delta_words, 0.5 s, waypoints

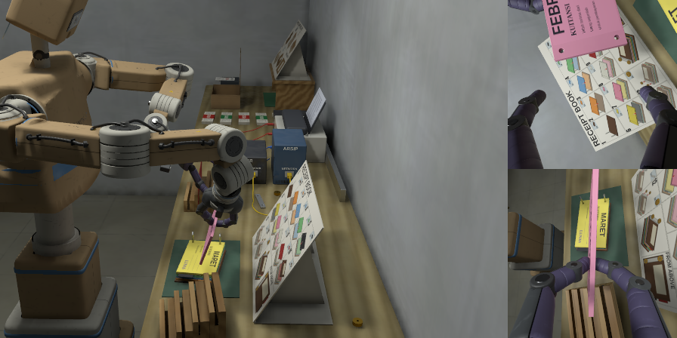R -78 632 1221, -19 79 58, 96 27 -4, 0, tips 0 -8 145, 0 7 144. L -83 606 1399, 75 48 -45, -25 84 48, 119, tips 0 68 146, 0 -67 146. Base. Camera 859, 1 37 93, 100 -2 0

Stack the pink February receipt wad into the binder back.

R right 36 down 13 away 69 tipaway 7 cw 5 tipleft 4 open 1t500528482i500461472 L right 1 down 49 near 56 tipaway 0 close 1t500499500i500500501 B500500500
